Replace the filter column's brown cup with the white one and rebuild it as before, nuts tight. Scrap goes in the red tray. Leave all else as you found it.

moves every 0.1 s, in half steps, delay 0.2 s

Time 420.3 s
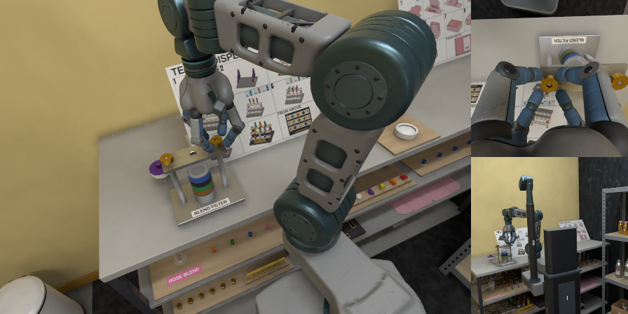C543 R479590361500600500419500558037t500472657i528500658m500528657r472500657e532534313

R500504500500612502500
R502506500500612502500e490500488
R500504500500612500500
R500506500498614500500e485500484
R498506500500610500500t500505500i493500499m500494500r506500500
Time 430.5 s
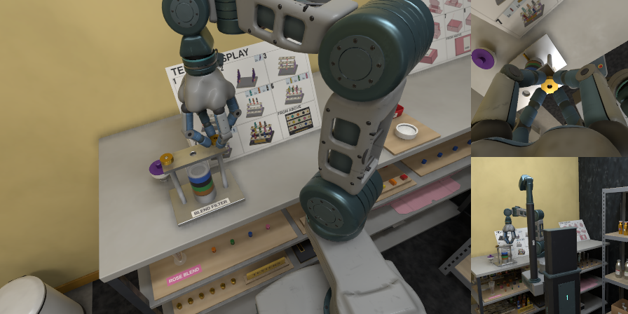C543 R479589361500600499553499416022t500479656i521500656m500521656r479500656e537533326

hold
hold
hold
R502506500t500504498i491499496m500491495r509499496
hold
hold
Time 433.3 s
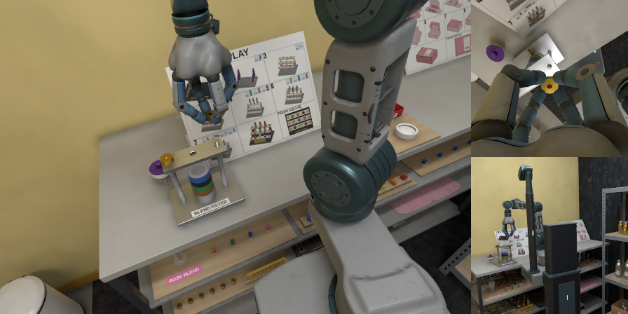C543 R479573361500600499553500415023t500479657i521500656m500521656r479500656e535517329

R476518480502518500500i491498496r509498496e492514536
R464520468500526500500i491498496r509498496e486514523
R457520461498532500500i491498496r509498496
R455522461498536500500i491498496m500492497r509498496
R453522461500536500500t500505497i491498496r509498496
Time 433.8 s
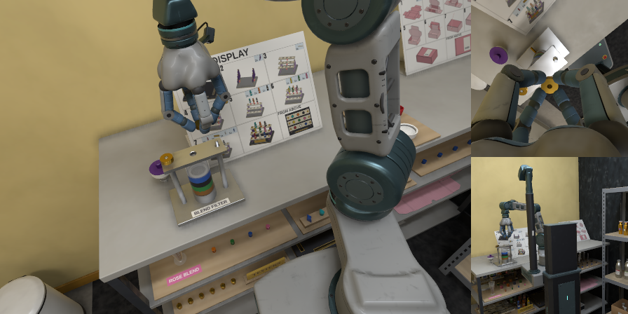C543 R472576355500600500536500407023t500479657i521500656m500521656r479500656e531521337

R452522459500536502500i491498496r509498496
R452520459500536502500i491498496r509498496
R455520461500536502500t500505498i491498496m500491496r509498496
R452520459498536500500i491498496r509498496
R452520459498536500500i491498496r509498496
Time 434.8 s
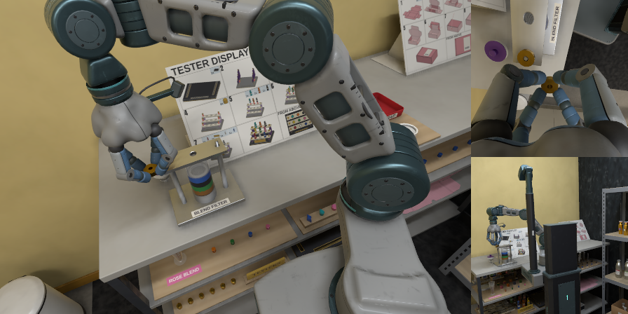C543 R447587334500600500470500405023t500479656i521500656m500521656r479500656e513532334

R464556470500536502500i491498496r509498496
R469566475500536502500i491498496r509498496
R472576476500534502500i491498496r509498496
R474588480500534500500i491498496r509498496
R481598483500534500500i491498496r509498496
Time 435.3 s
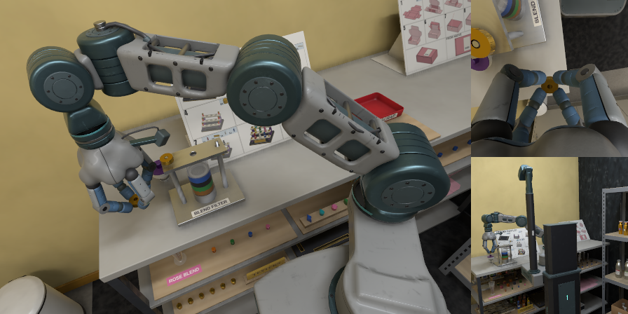C543 R437603327500600500440500420023t500479656i521500656m500521656r479500656e505548331

R488602490500532502500i491498496r509498496
R493598493500526502500i491498496r509498496
R495582497498518502500i491498496r509498496
R498560500498510502500i491498496r509498496
R500536502i491498496r509498496
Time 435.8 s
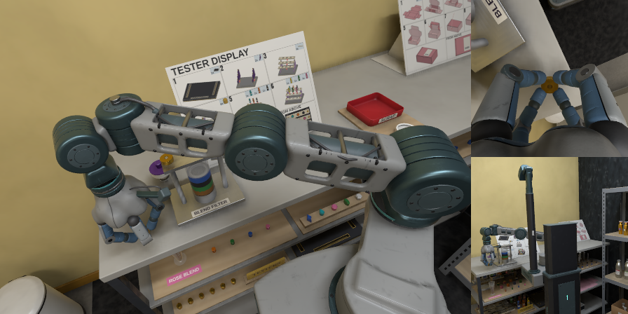C543 R434628324500600500422500438023t500479656i521500656m500521656r479500656e502572328

R502520500i491498496r509498496
R500510498500500500500i491498496r509498496
Ri491498496r509498496
Ri491498496r509498496
Ri491498496r509498496
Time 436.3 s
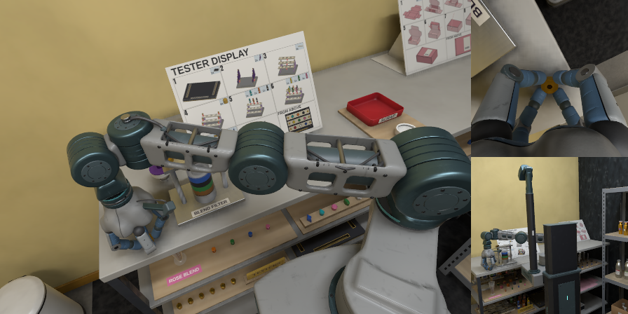C543 R434632324500600500420500440023t500480656i521500656m500521656r479500656e503577328

R500502500i491498496r509498496
Ri491498496r509498496
Ri491498496r509498496
Ri491498496r509498496
R500502500i491498496r509498496
Ri491498496r509498496
Ri491498496r509498496
Ri491498496r509498496
Rt500504499i492498497m500493497r508498497
Rt500502500i497499499m500497499r503499499
Rt500499500i501500500m500501500r499500500
Rt500497500i503500500m500503500r497500500
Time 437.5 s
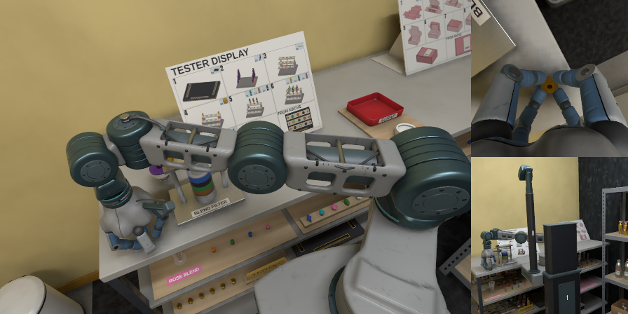C543 R434632324500600500420500439023t500479657i521500656m500522656r479500656e502577328

Rt500495500i504500500m500505500r495500500
Rt500493500i507500500m500507500r493500500
Ri506500501m500505501r494500501
Rt500496501m500503501
Rm500502501
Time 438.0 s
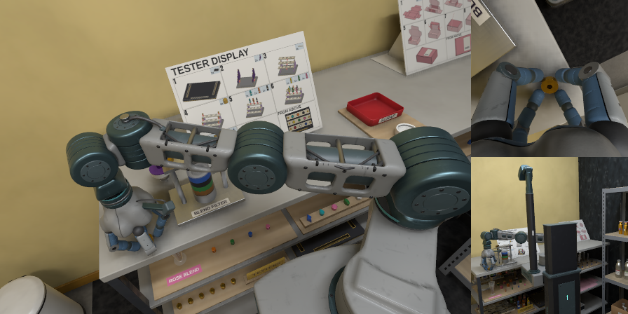C543 R434632324500600500420500439037t500472657i528500657m500529657r472500657e502577328

R500494500r499500500
R500482500t500499500i502500500m500502500r498500500
R502454500500508500500t500499500
R502426502500518500500
R505406507500528500500
R508398513500534500500
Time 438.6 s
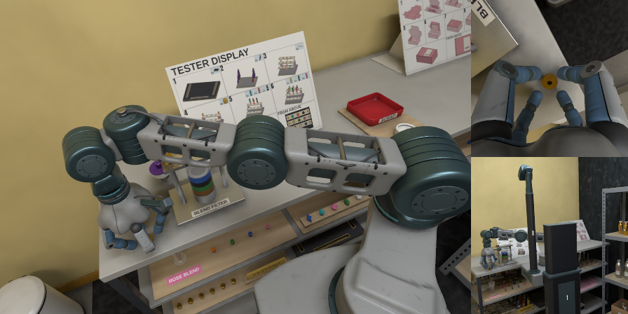C543 R434625324500600500418500443043t500469658i531500657m500531657r469500657e503567328

R516398522500536500500
R523402529500538498500
R531410541500538498500
R538420554502536500500
R546434565502536500500
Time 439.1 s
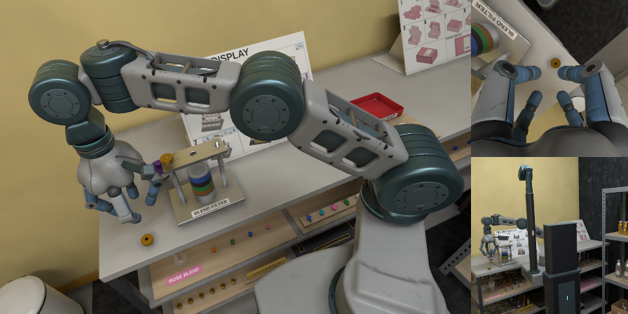C543 R438598329500600500404500472043t500469658i531500657m500531657r469500657e509540330

R553448572500538500500
R548472565500536500500
R538492554500532498500
R524508534500524498500
R509518515500514500500
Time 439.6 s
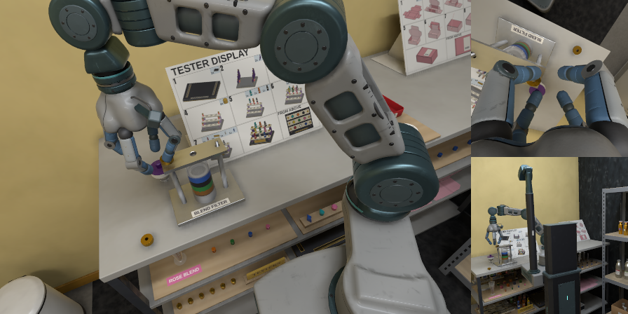C543 R450585346499600500400499505043t500469658i531500657m500531657r469500657e521529334

R503518504502506500500
hold
hold
R500502500500500500500
hold
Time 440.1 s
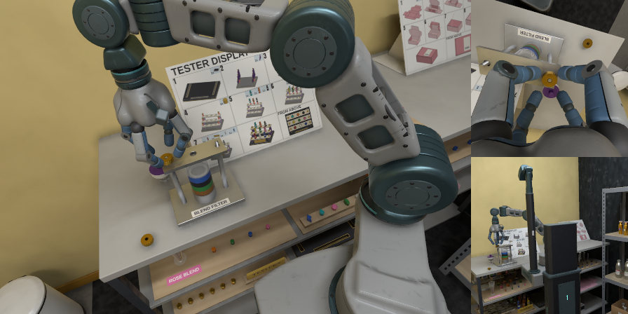C543 R452587350500600500401500514043t500469658i531500657m500531657r469500657e522532335

hold
R500508498
R500512498
R500514498
R500514500
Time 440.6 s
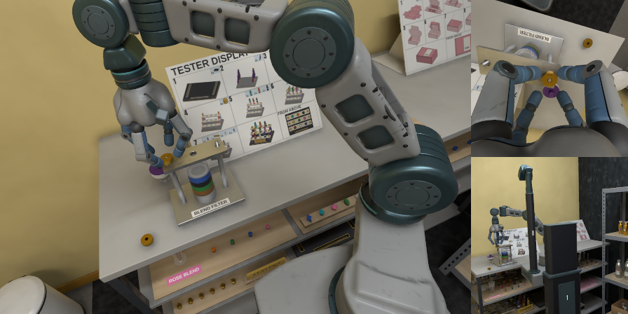C543 R452588349500600500401500514043t500469658i531500657m500531657r469500657e522533335

R502516500
R502514502
R502514500
R500512500
R500514500
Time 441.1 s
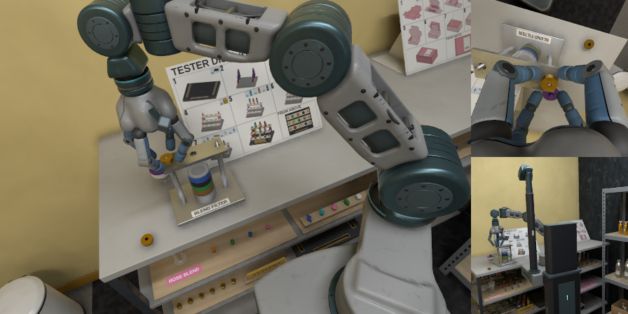C543 R453591349500600500401500514043t500469658i531500657m500531657r469500657e522536335

R500512500
R500502500
Rt500499500
hold
hold
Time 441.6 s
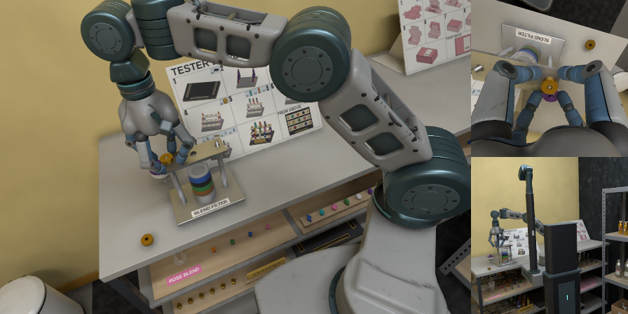C543 R452592349500600500401500514043t500469657i531500657m500531657r469500657e522537335

hold
hold
Rt500504500i496500500m500496500r504500500
R500500500t500502499i496500499m500496499r504500499
Rt500504500i496500500m500496500r504500500
Rt500511500i489500500m500489500r511500500
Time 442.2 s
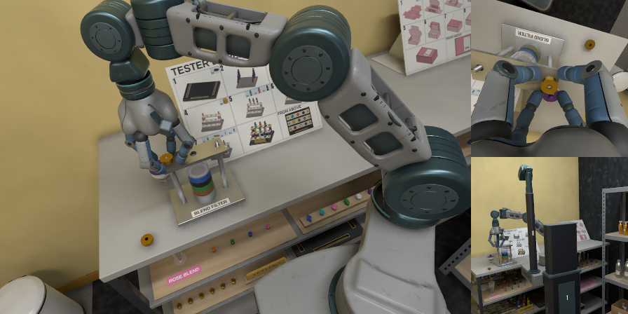C543 R452592349500600500401500514039t500471657i529500657m500529657r471500657e522537335

Rt500510501
Rt500501499i498500499m500497499r502500499
Rt500504497i492500496m500492496r509500496
Rt500510494i484500491m500484491r516500491
Rt500512495i482500491m500483491r518500491
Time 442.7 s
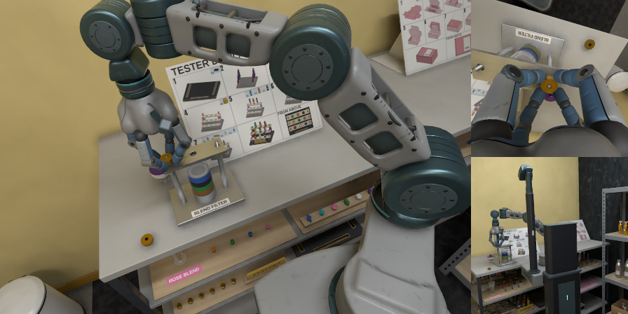C543 R452592349500600500401500514025t500477657i522500657m500522657r478500657e522537335

R500502500500496500500
R500500500500476500500t500510495
R500500500500450500500
R500500500500422500500
R500500500500400500500
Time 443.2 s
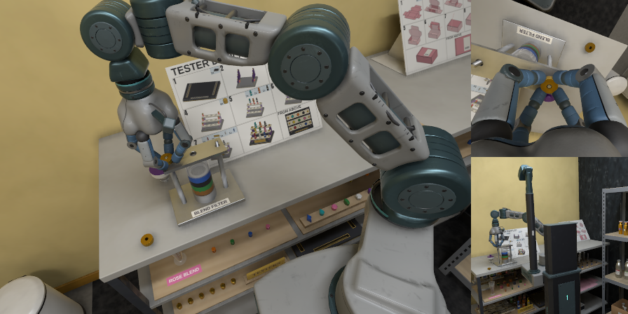C543 R452592349500600500400500496022t500479656i521500656m500520656r479500656e521537335

R500500500500388500500
R500500500500386500500
R500500500500386500500
R500500500500386500500
R500500500500386500500
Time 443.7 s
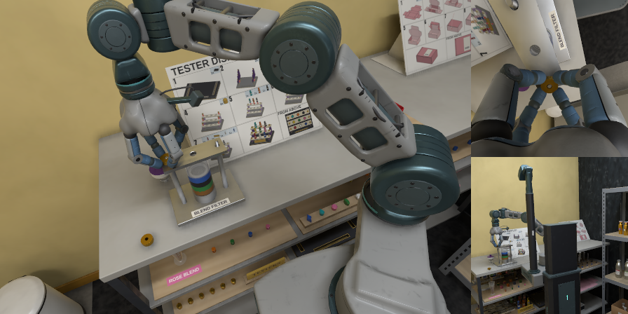C543 R452592349500600500448500415022t500479656i521500656m500520656r479500656e518537340

R500500500500388500500
R500500500500388498500
R500500500500390498500e494492501
R500500500500408500500
R500500500500434502500
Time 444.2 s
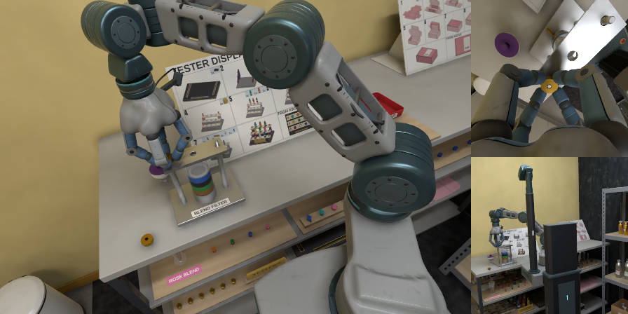C543 R452592349500600500546500411022t500479656i521500656m500521656r480500656e514536342

R500500500500464500500
R500500500500488500500
hold
hold
Rt500507497i487499494m500488494r513499494
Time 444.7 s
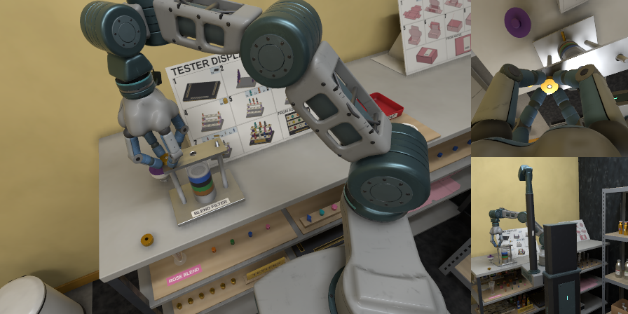C543 R452592349500600500572500430022t500479656i521500656m500521656r479500656e513536343

Rt500502499i496500498m500496498r504500498
Rt500499500i501500500m500501500r499500500
Rt500497500i503500500m500503500r497500500
Rt500497500i503500500m500503500r497500500
hold
Ri502500500m500502500r497500500
Rt500498500i503500500m500503500r497500500
Rt500497501m500503501
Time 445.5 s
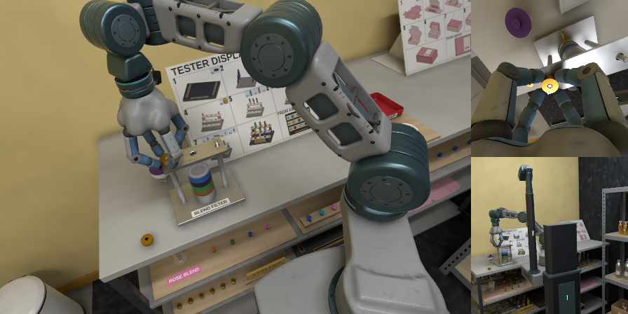C543 R452591349500600500571500430033t500474656i526500657m500526657r474500657e513536343

Ri502500501r498500501
R500502500500504500500
R500500500500526500500
R502498500500554500500m500501500r499500500
R502500500500582500500
R500502500500602500500
R500502500500610500500
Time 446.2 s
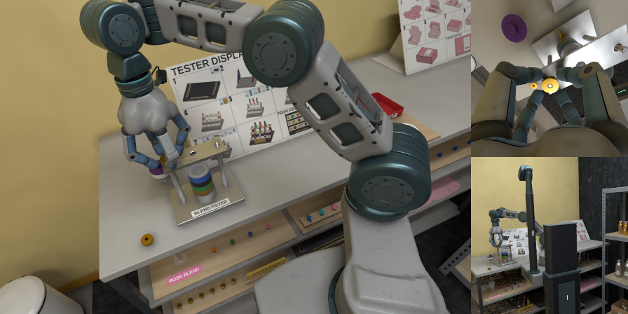C543 R452591349500600500550500413036t500472657i528500658m500528657r472500658e515535342

R502502500500612500500
R502502498500612500500
R500502498500612500500
R500502500500612500500
R500502502500612500500
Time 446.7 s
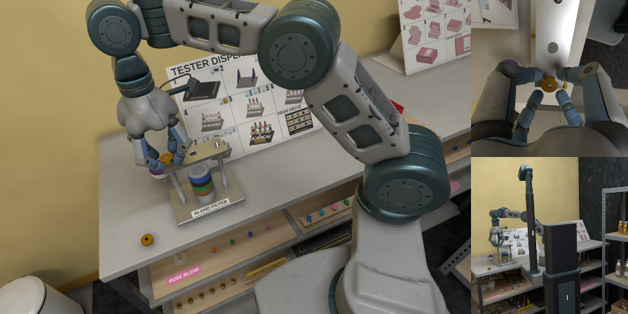C543 R452591349500600500452500412037t500472657i528500658m500529657r471500657e520535338

R500502500500612500500
R500502500502614500500
R500502498502614500500e508496476
R500502500500612500500
R500502500500612500500
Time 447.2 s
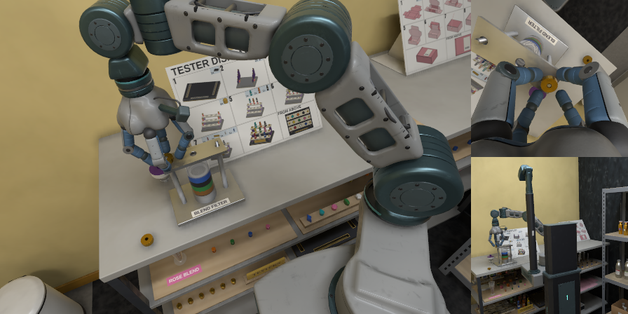C543 R452591349500600500400500498037t500472657i528500658m500529657r471500658e522534333

R500502500500612500500
R502502500500612502500
R500504500500612502500e509474507
R500506502500612500500e513462518
R502504500498616500500
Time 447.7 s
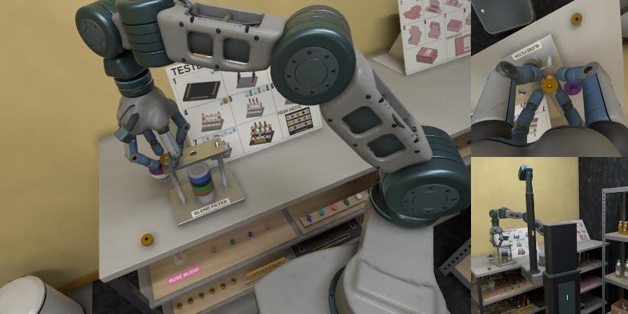C543 R452591349500600500447500585037t500472657i528500658m500529657r471500657e522534331

R500502498500616500500
R500502498500610500500t500505501i493500500m500494500r506500500
R500504500500592500500t500502500i497500499m500498499r502500499
R502504502500570500500t500504498i492500497m500493497r507500497e503500504
R500504500500538500500t500505500i495500500m500496500r505500500
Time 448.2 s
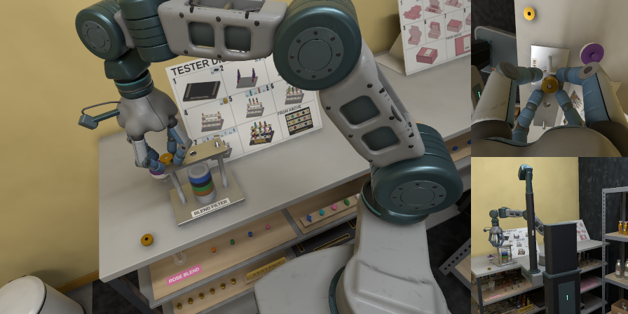C543 R452591349500600500544500590032t500475658i525500658m500526657r474500658e522532332

R500502500500508500500t500503501i497500501m500493501
R500502500500476500500t500503501i503500501m500504501r497500501
R502504500500448500500t500501499i497500498m500499499r502500499
R500504500500418500500t500504497i491500495m500494496r507500496
R500502500500396500500t500506496i488500494m500489495r511500495
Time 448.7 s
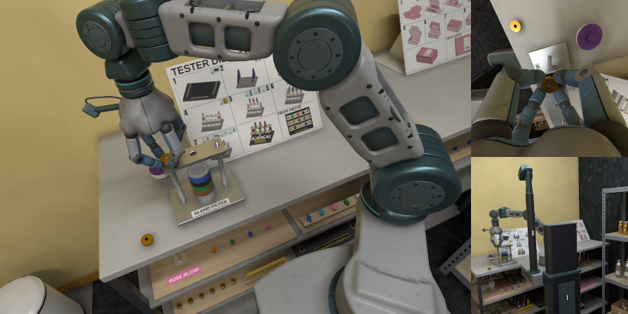C543 R452591349500600500554500584026t500478658i523500658m500524657r476500657e522531332

R502500500500388500500i490500496
R502500500500386500500m500492497
R500500500500386500500
R500500500500386500500
R500500500500386500500
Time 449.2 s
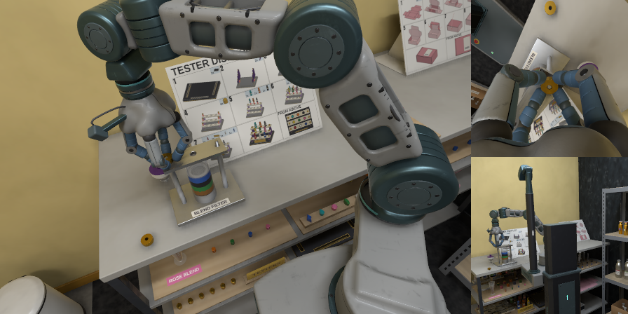C543 R452592349500600500463500593023t500480656i520500656m500521656r479500656e523531332

R500500500500386500500
R500500500500388500500
R500500500500388500500
R500500500500386500500e500504500
R500500500502386500500e501498494
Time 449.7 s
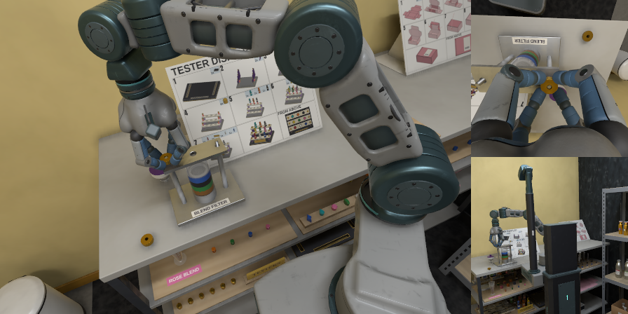C543 R452592349500600500401500515023t500479656i520500657m500521656r479500656e523531333

R500500500502386500500
R498500500500386500500
R498500500500386500500
R500500500500386500500
R500500500500386500500t500504498i490499495m500492496r508499496e500502500
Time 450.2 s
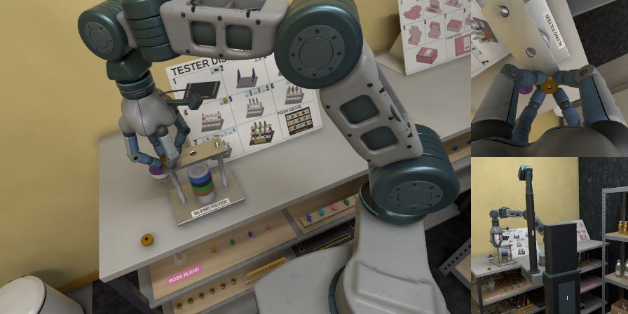C543 R453592349500600500438500422023t500479656i520500657m500521656r479500656e523531333

R498500500500386500500e500498498
R500500498500388502500
R500500498500390502500
R500500498502406502500e502496498
R500500498502430500500t500503499i493499497m500494498r507499498
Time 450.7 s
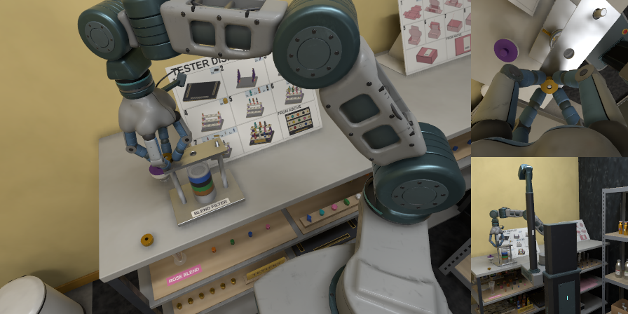C543 R453591349500600499535499406023t500479656i520500656m500521656r479500656e523533333

R500500498500460500500t500501500i498500499m500498499r502500499
Rt500499500i501500500m500501500r499500500
R500500500500498500500t500497500i503500500m500503500r497500500
Rt500496500i503500500m500503500r496500500
Rt500497500r498500500
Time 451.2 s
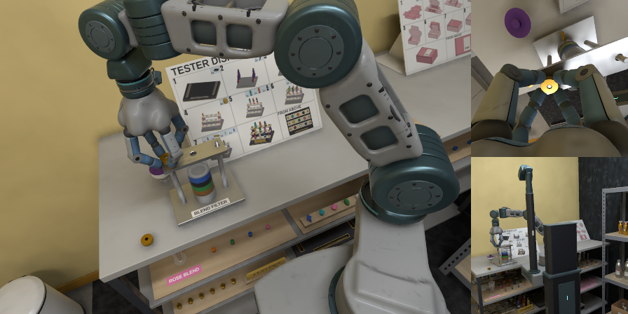C543 R452591349500600500572500430025t500478657i522500657m500522656r477500656e523531333

Rr499500500
Rt500499500i503500500m500502500r498500500
Rt500498501m500503501r498500501
Rt500498501i503500501r497500501
Rm500502501
Rt500499500
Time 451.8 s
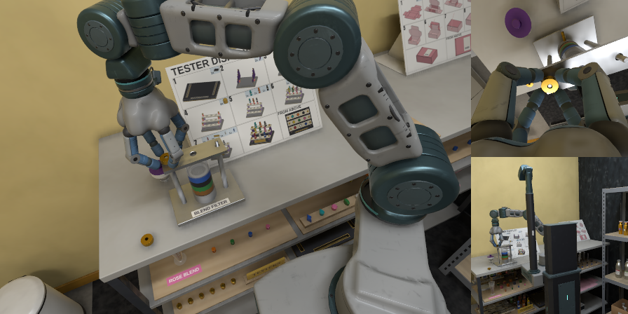C543 R452591349500600500572500430035t500473657i528500658m500527657r473500657e522531333

Ri501500500
Rm500501500
hold
hold
R500500500
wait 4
R500502500500506500500
R500500500500526500500
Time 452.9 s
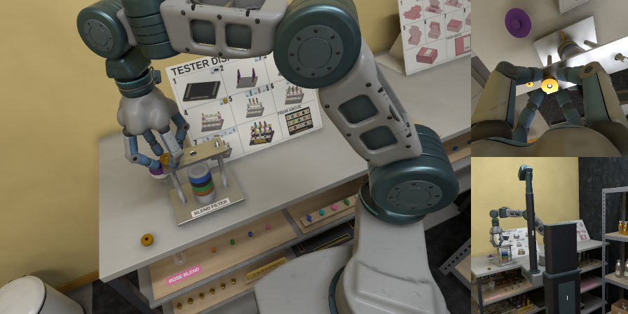C543 R452591349500600500572500430037t500472657i528500658m500528657r472500657e522531333

R500498500500552500500
R502500500500582500500
R502502500500602500500
R500502500500612500500
R500502500500614500500
